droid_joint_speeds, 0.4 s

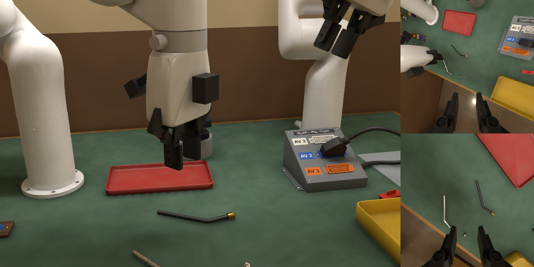R joints 100 -35 -59 145 -35 61 -149, 342 -123 981, 0 -1 -100, -56 83 -1, 36. L joints 20 -21 2 126 25 74 -160, 385 107 1139, -10 -38 -92, -11 92 -37, 30. Camera 891 -279 1214, -89 30 -35, 33 95 -2

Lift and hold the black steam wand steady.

[0.64, 0.39, -0.51, 0.13, 0.01, -0.58, -0.33, 0.60, -0.02, -0.25, -0.22, 0.05, 0.23, 0.30, -0.08, 0.66]
